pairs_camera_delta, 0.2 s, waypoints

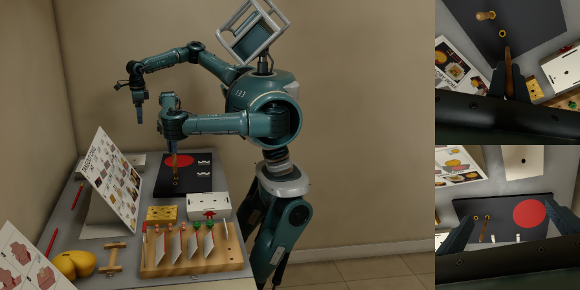R -334 -123 1784, 2 93 38, -17 -37 91, 110. L -181 19 1656, 3 92 38, 75 23 -62, 9. Base. Camera 836, -2 -92 -38

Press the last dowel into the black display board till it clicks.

R: position x=+0 y=+0 z=-1 rotation rx=+0.3 ry=+0.1 rz=-0.3 | L: position x=+0 y=+0 z=-1 rotation rx=+0.1 ry=+0.0 rz=+0.1 grip=-9 | base forward=+5 left=-6 turn_left=-2.4
